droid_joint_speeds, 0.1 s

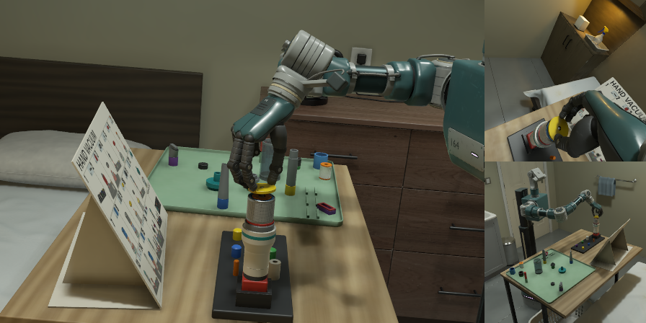R joints 90 7 -74 83 62 -83 55, 578 164 242, -6 4 -100, 94 34 -4, 28, tips 15 25 124, 23 67 125, 6 69 125, -10 42 59, -22 41 54. Torso joints 647. Base. Camera 880 1192 615, -24 -92 -31, -97 23 7

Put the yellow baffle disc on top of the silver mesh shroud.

[0.00, 0.00, 0.00, 0.00, 0.00, 0.00, 0.00, 0.74, 0.000, 0.000, 0.000, 0.000, 0.000, 0.000, 0.000, 0.000, 0.000, 0.000, 0.000, 0.000, 0.000, 0.000, 0.000, 0.000, 0.000, 0.000, 0.00]
